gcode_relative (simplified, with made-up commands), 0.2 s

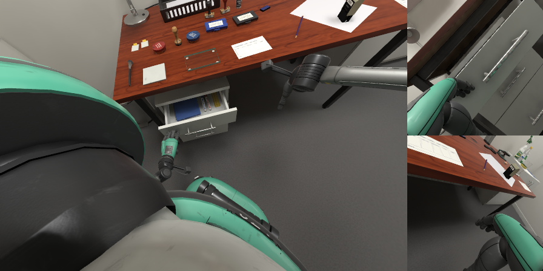R 595 25 710, 0 0 -100, 100 0 0, 96, tips 15 -12 123, 21 106 124, 4 106 125, -13 107 122, -28 104 102. L 252 394 498, 38 38 -84, -78 -36 -51, 96, tips 15 12 123, 21 -106 124, 4 -106 125, -11 -103 122, -28 -104 102. Camera 162 41 1163, 27 34 -90, 55 -82 -14

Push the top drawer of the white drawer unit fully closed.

T1 G91 G1 X0.1 Y0.2 Z0.0
T2 G91 G1 X23.5 Y23.0 Z-0.4
T2 M100 (ring) -0.6 -2.0 -0.1
